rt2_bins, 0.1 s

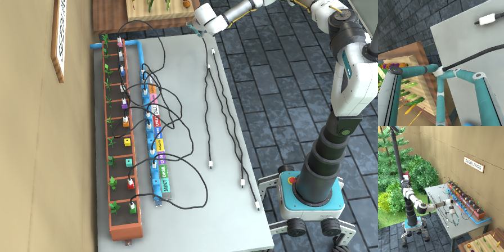R 568 -630 895, 8 -61 -78, 65 63 -43, 10, tips 0 -13 198, -6 7 193, -10 5 198. Base. Camera 622 1095 2294, 0 -62 -78, -100 1 0

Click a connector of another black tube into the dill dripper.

0 131 138 143 141 123 116 193 128 128 128 128 128 128 128 128 128 128 128 128
